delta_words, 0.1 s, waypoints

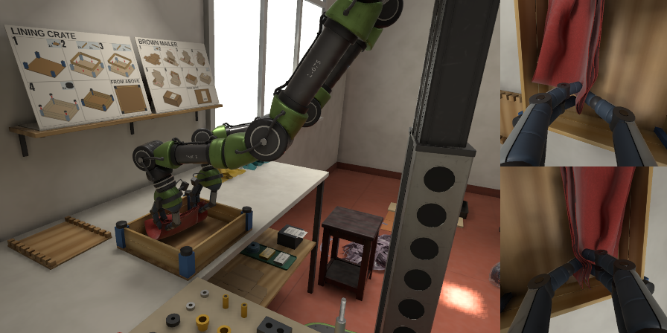R -163 478 1001, -32 95 1, -82 -29 50, 0, tips 0 -8 145, 12 6 146, -12 6 147. L -243 478 869, -16 95 28, 82 29 -50, 0, tips 0 4 145, 12 -10 148, -12 -15 146. Base. Camera 553, 1 31 95, 100 -2 0

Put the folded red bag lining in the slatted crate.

R right 20 down 31 near 13 tipnear 3 tipright 5t500514494i500489495m500487494 L right 20 down 32 near 13 tipnear 3 tipright 5t500488494i500513495m500507498 B500500500
